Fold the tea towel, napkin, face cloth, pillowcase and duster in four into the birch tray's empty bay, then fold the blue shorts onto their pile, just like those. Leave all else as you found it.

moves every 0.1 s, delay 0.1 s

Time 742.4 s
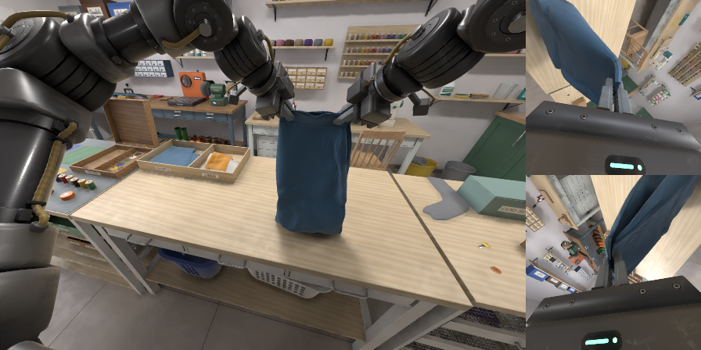C535 R550539363476565572483570431006e613509276 L522539370555565553517430569005e426510324

R503484509 L503484509
R502493503 L500493504502500499500
hold
R500499499
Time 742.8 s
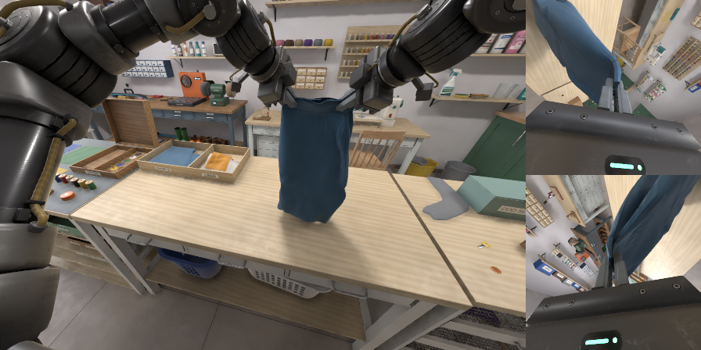C535 R552533367477561576484574435006e612508276 L523533374556561556516426565005e427508323

hold
hold
hold
hold
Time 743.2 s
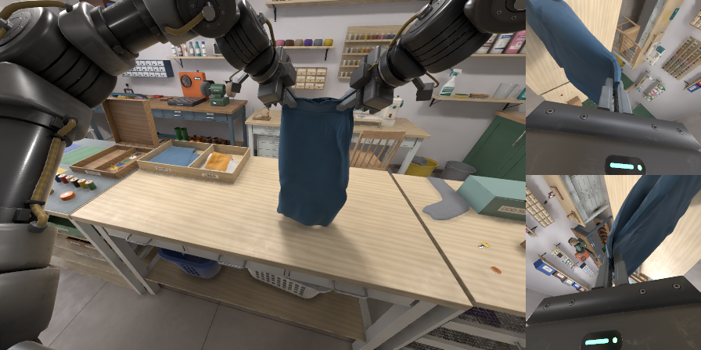C535 R552533367477561576483574435006e612508276 L523533374556561556516426565005e427508323

hold
hold
hold
hold
